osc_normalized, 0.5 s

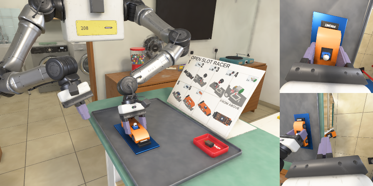R 492 -184 145, 34 25 -91, 15 -97 -21, 0. L 500 1 42, 43 0 -90, -1 -100 0, 57. Base. Camera 1071 -290 440, -82 45 -36, 48 88 0

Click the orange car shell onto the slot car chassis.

[0.000, 0.000, 0.000, 0.000, 0.000, 0.000, 0.98, 0.000, 0.001, -0.032, 0.000, 0.000, 0.000, 0.10, 0.000, 0.000, 0.000]
